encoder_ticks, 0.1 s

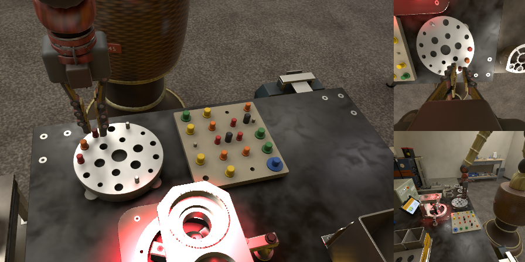R joints -8 14 39 97 1 29 -14, 529 69 72, 0 1 -100, 35 -94 0, 15. Torso joints 143. Base. Camera 920 265 547, -65 0 -76, -10 99 8
1961,2208,2495,3155,2055,2376,1893,15,143,0,0,2048

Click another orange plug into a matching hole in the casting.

1923,2206,2486,3150,2049,2394,1936,24,143,0,0,2048
